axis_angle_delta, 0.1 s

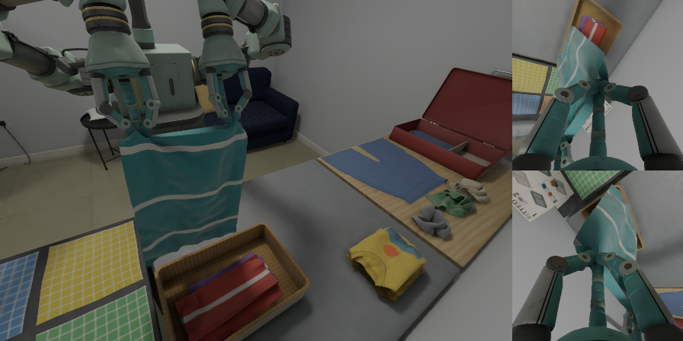R 556 -112 1298, 38 0 -92, -43 88 -18, 0, tips 0 -11 146, 3 3 147, -6 4 146. L 563 69 1298, 38 -1 -92, 49 85 19, 0, tips 0 9 145, 5 -3 146, -9 -3 146. Base. Camera 959 -124 1492, -65 45 -61, 52 85 8

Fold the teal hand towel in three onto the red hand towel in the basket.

right position: 2.4 1.4 0.1; rotation: -0.26 -0.87 0.42 2.4; gripper: 4.1; thumb: 0.0 2.9 -2.0; index: -3.4 -2.1 -3.7; middle: 3.4 -2.0 -3.3
left position: 2.1 1.4 0.4; rotation: -0.05 -0.89 0.45 2.2; gripper: 3.8; thumb: 0.0 -2.7 -1.9; index: -3.2 1.9 -3.3; middle: 3.6 1.9 -3.2
base: 0.0 0.0 0.0
